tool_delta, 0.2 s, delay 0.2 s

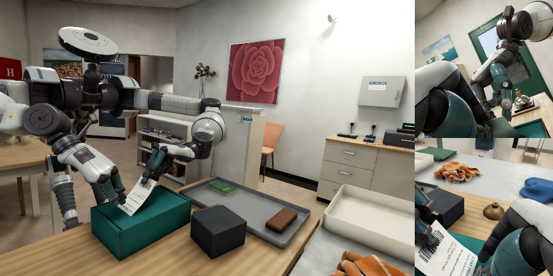R -225 289 547, 28 91 32, 75 0 -66, 0, tips 21 43 154, 24 72 155, 9 54 93. L -162 266 621, -46 71 -54, 29 69 66, 0, tips 21 -49 153, 25 -64 155, 9 -55 79. Camera 1238, 1 20 98, 100 -7 0

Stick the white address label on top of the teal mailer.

R535499532500500500500t500500500i500500500m500500500 L494529506500500500500t501489497i502510496m500500500
